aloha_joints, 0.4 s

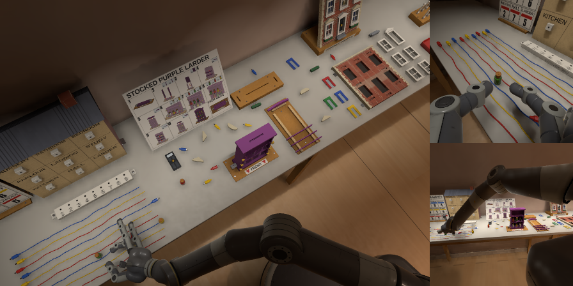R joints -21 77 35 71 32 -37 44, 753 571 87, 73 50 -46, 58 -81 5, 27, tips 0 -26 176, 30 125 157, 0 24 178, -30 124 157. Torso joints 842. Base. Camera 464 342 1300, 28 -26 -92, -68 -74 0
[-0.362, 1.345, 0.619, 1.237, 0.566, -0.640, 0.762, 0.18, 0.000, -0.026, 0.176, 0.030, 0.125, 0.157, 0.000, 0.024, 0.178, -0.030, 0.124, 0.157, 0.842, 0.000, 0.000, 0.000]

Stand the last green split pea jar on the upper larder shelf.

[-0.377, 1.368, 0.611, 1.191, 0.567, -0.618, 0.749, 0.18, 0.000, -0.026, 0.175, 0.030, 0.125, 0.157, 0.000, 0.025, 0.178, -0.030, 0.124, 0.157, 0.842, 0.000, 0.000, -0.001]
